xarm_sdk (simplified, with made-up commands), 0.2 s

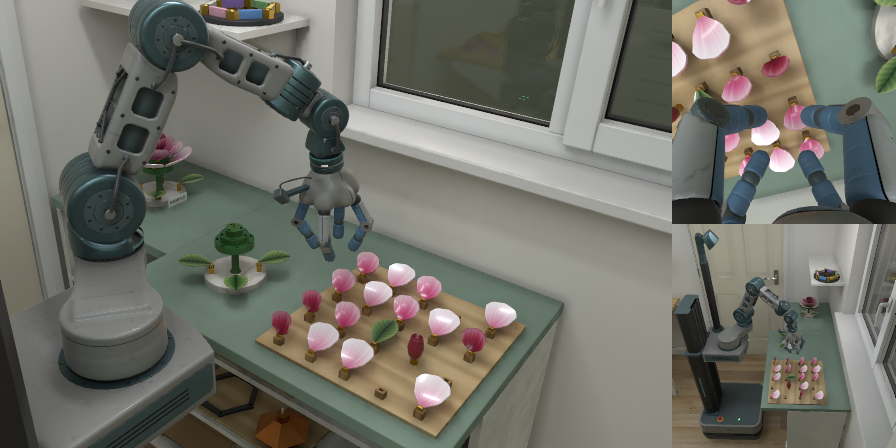R 517 -42 162, 13 -5 -99, 91 40 10, 54, tips 0 -36 158, 37 0 158, 0 36 158, -36 0 157. Base. Camera -369 -664 771, 73 51 -47, 59 -81 4
arm.set_servo_cartesian([517.4, -42.5, 161.9, 174.2, 5.5, 113.3])
arm.set_gripper_position(284)
arm.move_thumb(0.0, -36.5, 157.7)
arm.move_index(36.6, 0.0, 157.5)
arm.move_middle(0.0, 36.1, 157.6)
arm.move_ring(-36.1, 0.0, 157.3)
base.move(0.0, 0.0, 0.0)

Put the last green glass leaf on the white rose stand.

arm.set_servo_cartesian([503.7, -99.7, 146.9, 174.5, 5.3, 124.1])
arm.set_gripper_position(283)
arm.move_index(36.9, 0.0, 157.6)
arm.move_middle(0.0, 36.4, 158.0)
arm.move_ring(-36.5, 0.0, 157.6)
base.move(0.1, 0.0, 0.0)
